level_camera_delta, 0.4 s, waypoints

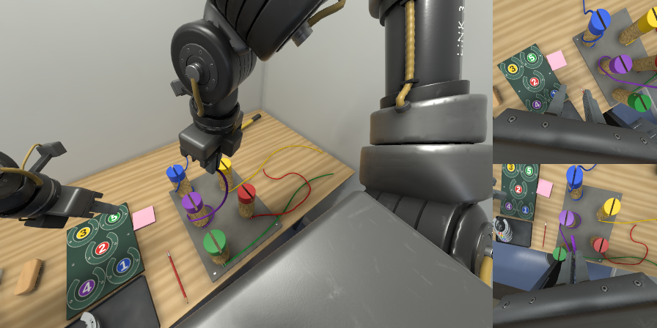R -72 261 230, -19 98 10, 48 1 88, 5. L -328 350 177, 5 95 31, 99 -1 -12, 32. Base. Camera 1427, 0 74 67, 100 0 0

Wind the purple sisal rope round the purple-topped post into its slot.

R551523593502535501496 L600511538505535498500 B500500500
